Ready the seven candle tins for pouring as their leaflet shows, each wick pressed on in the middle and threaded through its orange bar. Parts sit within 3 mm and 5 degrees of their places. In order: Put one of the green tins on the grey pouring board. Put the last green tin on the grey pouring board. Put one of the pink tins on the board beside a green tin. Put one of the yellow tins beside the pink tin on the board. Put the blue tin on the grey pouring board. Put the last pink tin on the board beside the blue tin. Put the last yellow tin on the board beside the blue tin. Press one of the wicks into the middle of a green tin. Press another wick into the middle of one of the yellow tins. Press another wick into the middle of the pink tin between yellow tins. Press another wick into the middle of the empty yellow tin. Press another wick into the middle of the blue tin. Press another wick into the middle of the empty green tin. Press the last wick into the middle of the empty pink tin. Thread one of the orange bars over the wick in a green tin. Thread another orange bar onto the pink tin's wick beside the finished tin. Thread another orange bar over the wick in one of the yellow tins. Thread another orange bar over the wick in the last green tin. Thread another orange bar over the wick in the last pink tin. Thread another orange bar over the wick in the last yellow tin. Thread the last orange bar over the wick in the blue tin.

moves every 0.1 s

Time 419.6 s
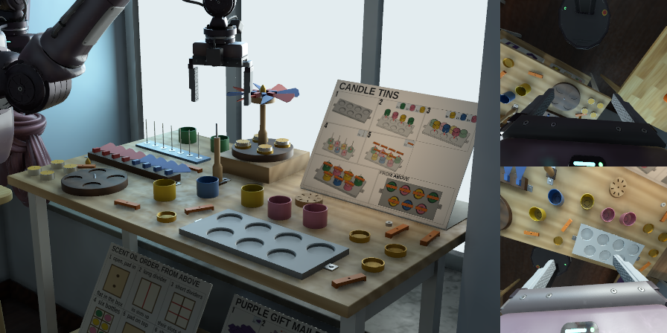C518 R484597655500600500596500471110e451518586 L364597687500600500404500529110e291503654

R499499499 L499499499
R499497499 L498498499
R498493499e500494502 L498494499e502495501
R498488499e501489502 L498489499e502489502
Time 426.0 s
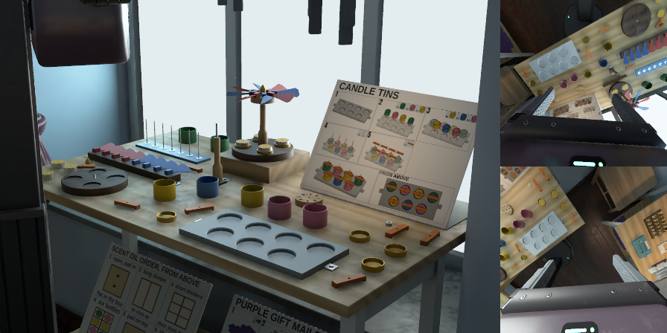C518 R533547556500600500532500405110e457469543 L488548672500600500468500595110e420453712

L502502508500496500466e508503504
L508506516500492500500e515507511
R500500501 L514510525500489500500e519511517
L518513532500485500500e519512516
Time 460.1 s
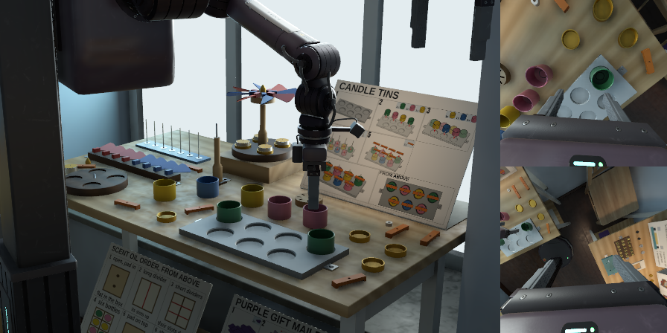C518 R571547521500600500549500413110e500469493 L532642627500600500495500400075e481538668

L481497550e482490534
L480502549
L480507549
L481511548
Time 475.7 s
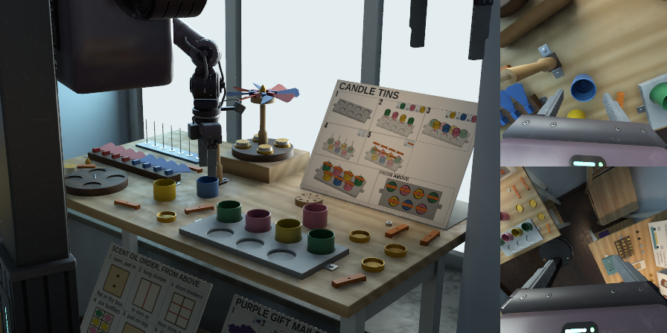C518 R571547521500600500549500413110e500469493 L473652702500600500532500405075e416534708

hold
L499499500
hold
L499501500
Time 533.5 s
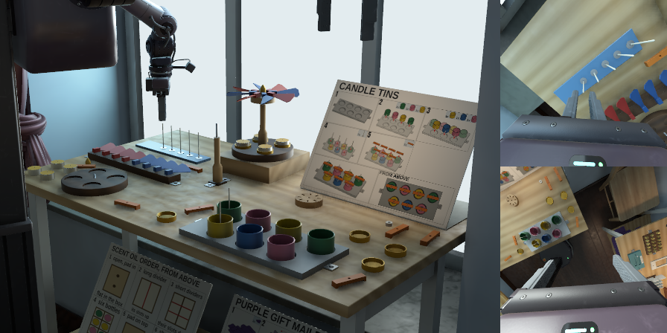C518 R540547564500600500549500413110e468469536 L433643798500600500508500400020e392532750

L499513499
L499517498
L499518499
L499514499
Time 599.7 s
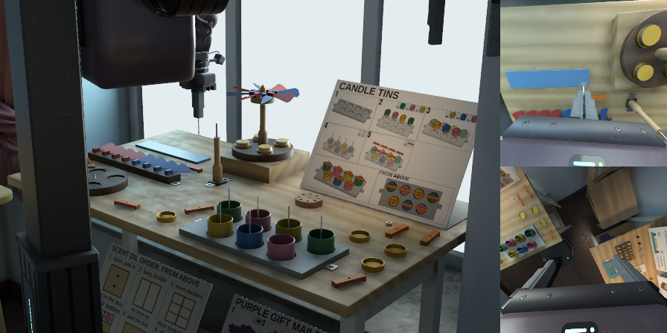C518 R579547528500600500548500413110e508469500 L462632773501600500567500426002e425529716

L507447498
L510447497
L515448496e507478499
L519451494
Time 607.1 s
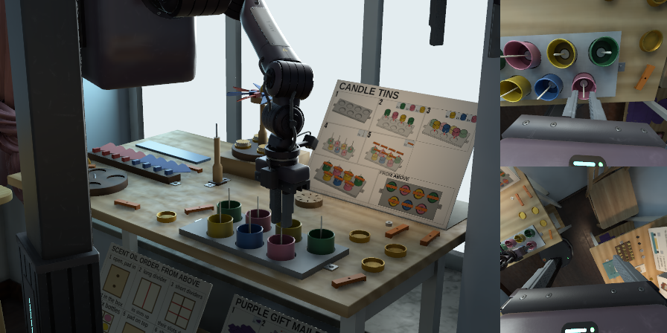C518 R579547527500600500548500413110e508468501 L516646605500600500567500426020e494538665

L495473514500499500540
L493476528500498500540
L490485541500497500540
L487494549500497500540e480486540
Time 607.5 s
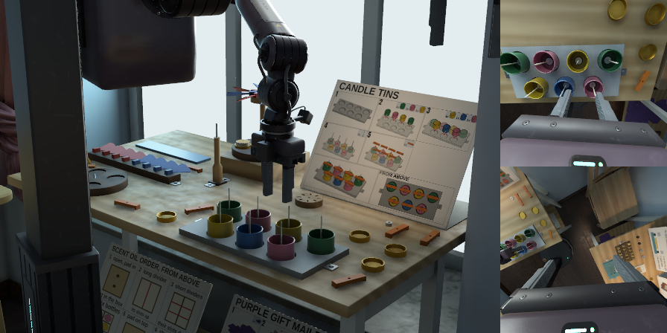C518 R579547527500600500548500412110e508468501 L514637616500600500569500428053e490532677

L486502553500497500529
L487507553500497500500
L487510552500497500500
L488512551500497500500
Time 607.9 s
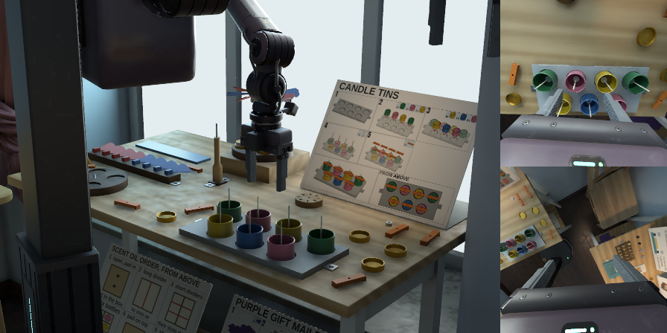C518 R579547528500600500548500413110e508468501 L508639640501600500572500431082e477529694

L487513550500497500500
L487514551500497500500e466505526
L487514552500497500500e465507523
L487514551500497500500e466509519
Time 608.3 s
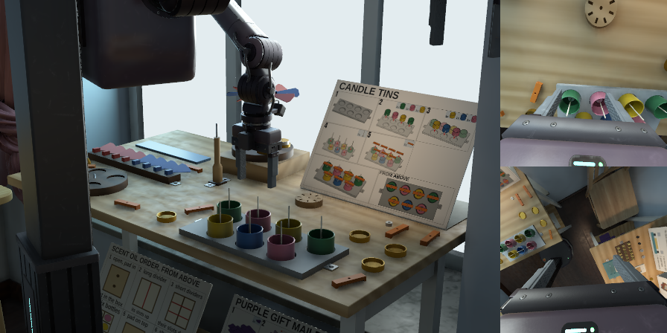C518 R579547527500600500548500412110e508468500 L503645662500600500575500434082e462530706

L487514548500497500500e467510516
L488512544500497500500e472506512
L491509534e478506508
L494506522501498500500e486508504
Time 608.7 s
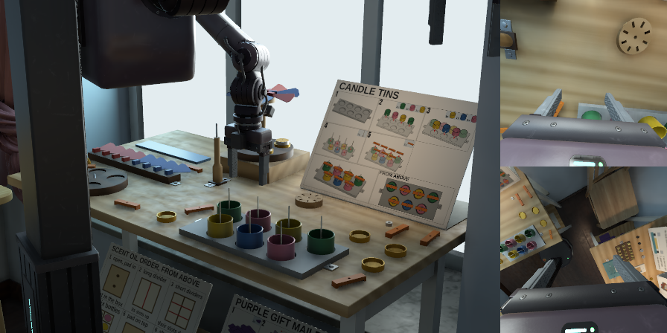C518 R579547528500600500548500412110e508468500 L498651681500600499578500437082e449533711

L496503511e492506502
hold
hold
hold
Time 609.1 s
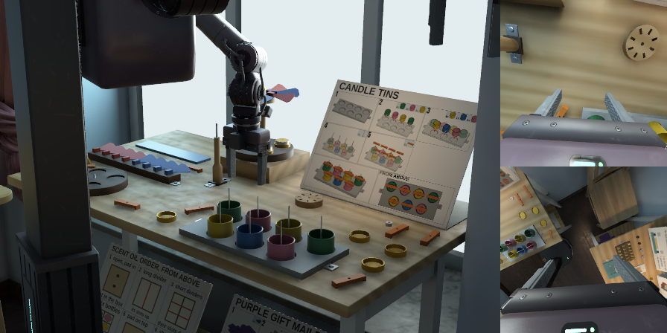C518 R579547527500600500548500412110e508468500 L497652684500600500579500438082e446535712

hold
hold
B499500504
B496499516
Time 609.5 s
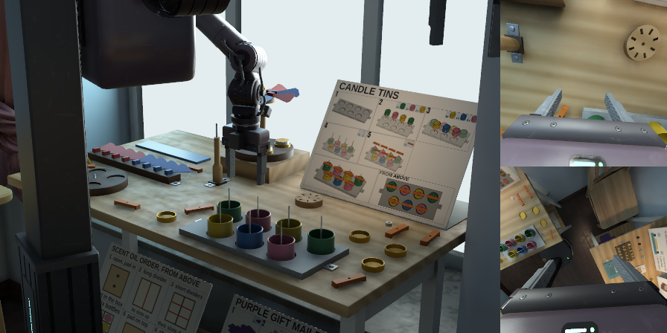C518 R580547528500600500549500413110e508468501 L497652684500600500579500438082e446535712

B493499533
B489498548
B487497558
B485497563
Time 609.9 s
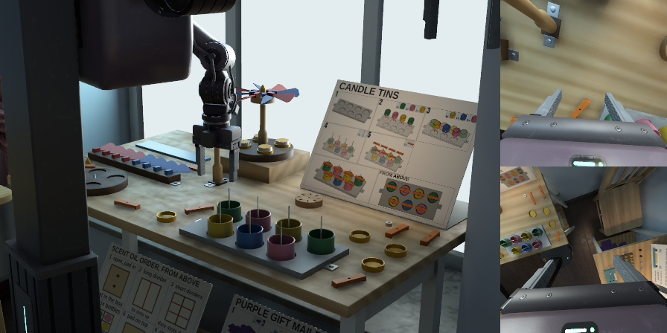C518 R582547548500600500562500422110e515468508 L476652689500600500588500452082e425535709

B485497564
B486498559
B489498550
B492498536
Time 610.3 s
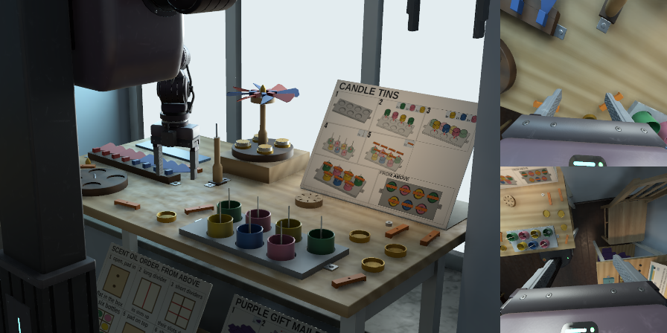C518 R581547570500600500575500433110e523468520 L452652691500600500595500468082e398535701

B496499519
hold
hold
hold
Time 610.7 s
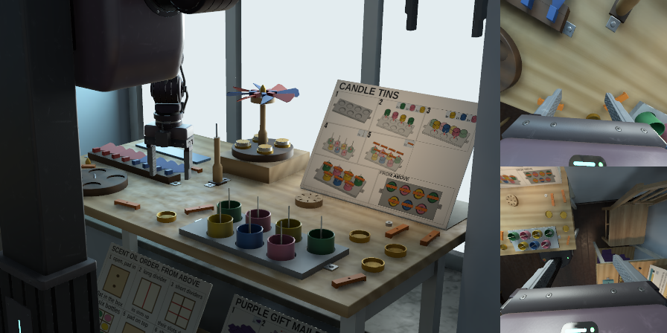C518 R582547572500600500576500435110e524468522 L451652691500600500595500469082e393535699

hold
hold
L499495510500499500500
L501491522500498500500
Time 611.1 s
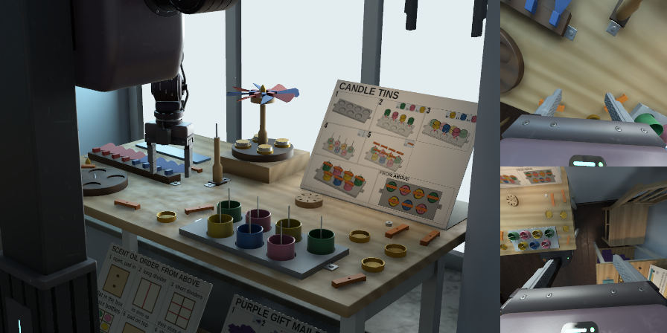C518 R582547572500600500576500435110e524468522 L451650694500600500596500470082e393534699

L502490535500498500500
L501491545500497500500
L498492551500496500500
L494494552500496500500
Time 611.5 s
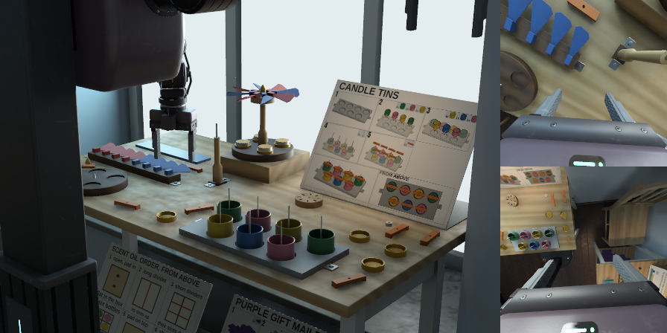C518 R582547572500600500576500435110e524468522 L451647714499600500597501475082e393532699

L487496551500496499500
L481497550500496499500
L473498547501496500500e502499500
L468499543501496500500e501499500
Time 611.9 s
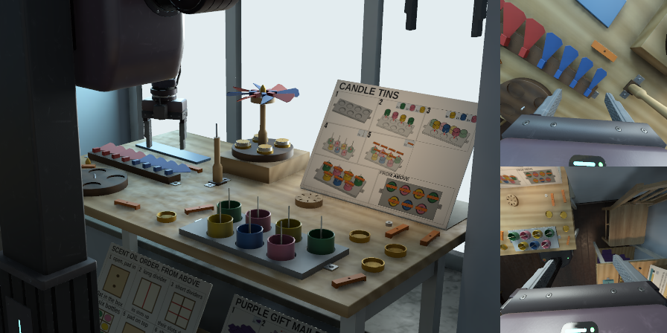C518 R582547572500600500576500435110e524468522 L441646736500600500598500481082e393532699

L463500539500496500500
L459501534500496500500
L455502529501497500500
L452503524501497500500
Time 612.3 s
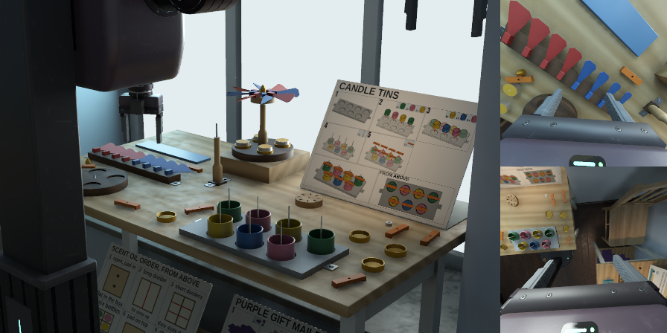C518 R582547572500600500576500435110e524469522 L422647751500600500599500487082e390533699

L449505518500496500500
L448506514500495500500
L447508508501496500500
L448509504501496500500
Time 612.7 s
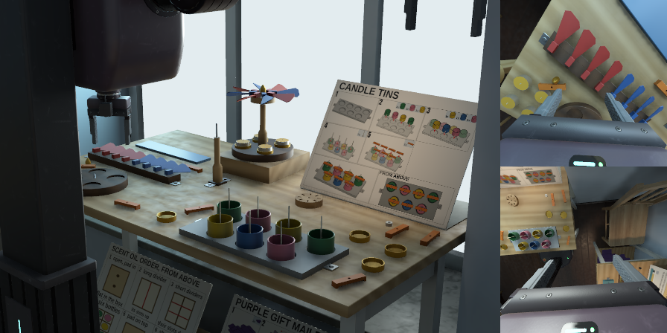C518 R582547572500600500576500435110e524468522 L399651756500600500600500493082e382535697

L450512499500496500500
L455514496500497500500
L468513495500498500500
L482511495500498500500
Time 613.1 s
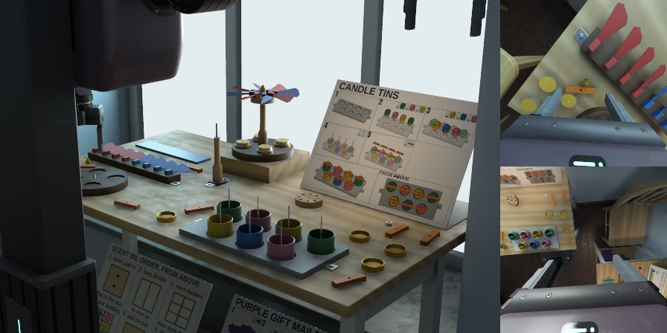C518 R581547572500600500576500435110e524468522 L382657755501600500600499497082e376539695

L492506496
hold
L500499499
hold
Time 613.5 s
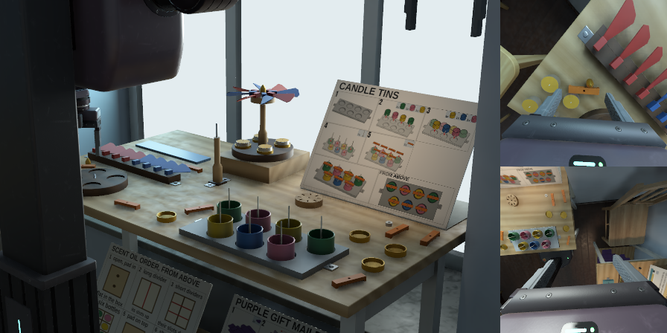C518 R582547572500600500576500435110e524468522 L381658755500600500600500498082e376540695

hold
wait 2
L500498498
L501498497
hold
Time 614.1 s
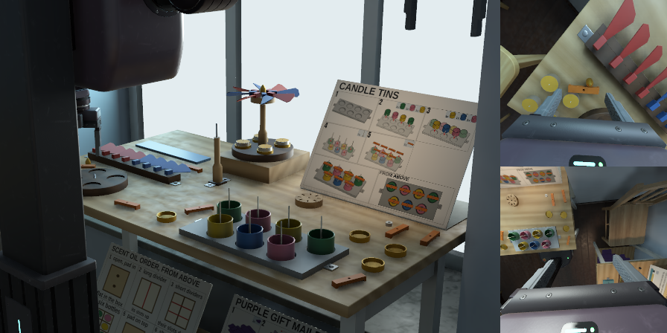C518 R582547572500600500576500435110e524468522 L381658755500600500600500498082e375540695

hold
L500499499
hold
L500505499
L500515499501499500500
L500520499
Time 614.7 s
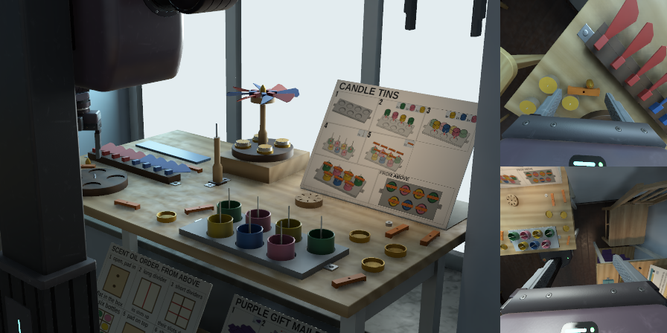C518 R581547572500600500576500435110e524468522 L381661755500600500600500499082e377543695

L500518499
L500511499
hold
hold
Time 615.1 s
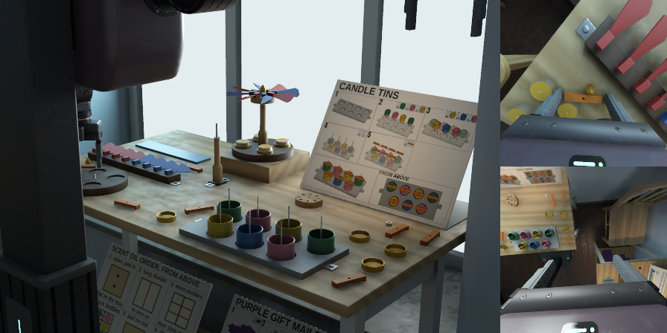C518 R582547572500600500576500435110e524468522 L382667755500600500600500499082e381548694

L500499499500500500484
hold
hold
hold
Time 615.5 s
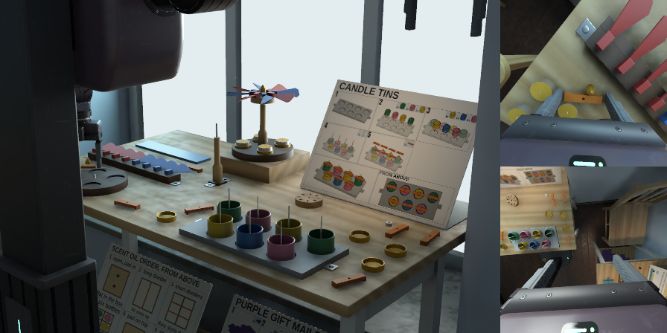C518 R582547572500600500576500435110e524468522 L382667755500600500600500499074e381549694

hold
hold
hold
hold
L500489498
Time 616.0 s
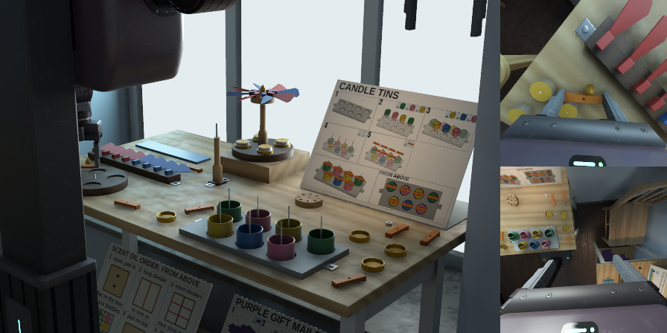C518 R582547572500600500576500435110e524468522 L382667755500600500600500499070e381549694

L500480498500501500500
L500475499500502500500
L502472500500503500500
L507465503500503500500
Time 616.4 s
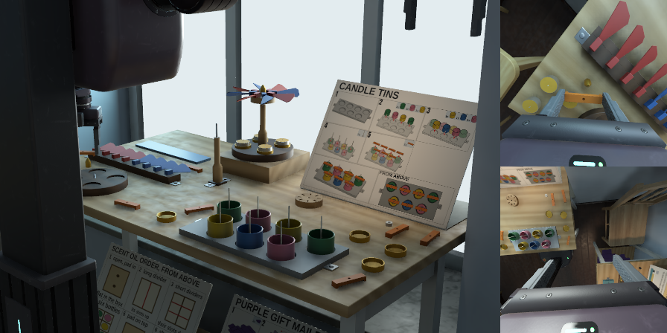C518 R581547572500600500576500435110e524468522 L383655755500600500600500496070e375539695

L513459506500504500500
L523459509500505500500
L532463512500505501500e516492506
L541471513500506501500e529498509
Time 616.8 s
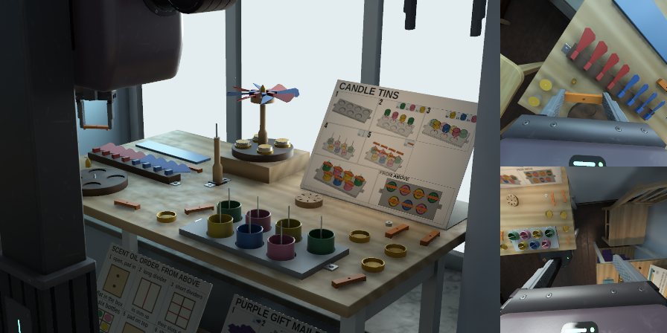C518 R581547572500600500576500435110e524468522 L394638761500600501599500488070e375531696

L546481512499506500500
L550489510500505500500
L552495506500505500500
L552499499500505500500
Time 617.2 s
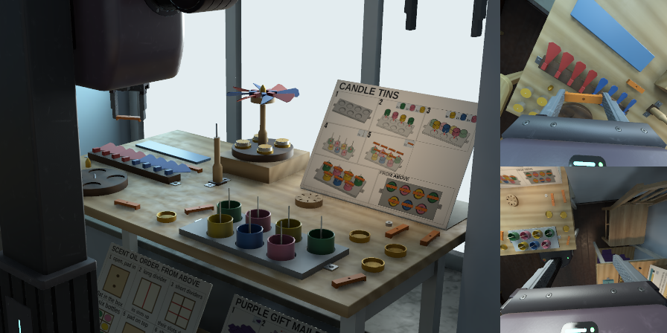C518 R582547572500600500576500435110e524468522 L417634765500600500598500480070e393533699

L551501492501505500500
L549502483501505500500
L545501474500506499500
L539500466500506499500
